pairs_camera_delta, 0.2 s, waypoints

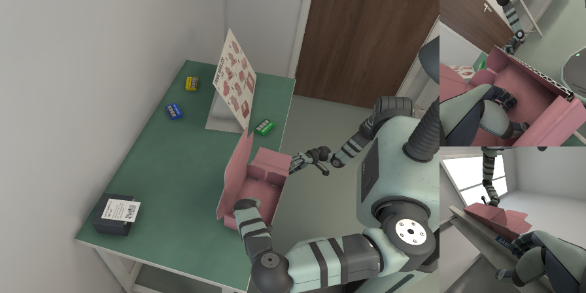R 302 100 1375, -81 59 1, -34 -46 -82, 40, tips 12 13 105, 18 66 105, 4 66 106, -10 66 102. L 116 250 1147, -2 69 73, -36 67 -65, 40, tips 12 -13 105, 17 -65 105, 3 -67 105, -11 -66 102. Base. Camera 1830, 0 -65 -76

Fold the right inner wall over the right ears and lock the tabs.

R: position x=+3 y=-36 z=-35 rotation rx=+0.1 ry=+0.1 rz=+0.0 grip=+1 thumb thumb_x=+0 thumb_y=-1 thumb_z=+0 middle middle_x=+0 middle_y=+0 middle_z=+0 ring ring_x=+0 ring_y=+0 ring_z=+0 | L: position x=+0 y=+9 z=+5 rotation rx=-1.7 ry=-0.3 rz=-0.1 grip=+5 thumb thumb_x=+0 thumb_y=+0 thumb_z=+0 index index_x=-1 index_y=-10 index_z=+0 middle middle_x=+0 middle_y=+2 middle_z=+1 ring ring_x=+0 ring_y=+0 ring_z=+0 | base forward=+0 left=+0 turn_left=+0.0
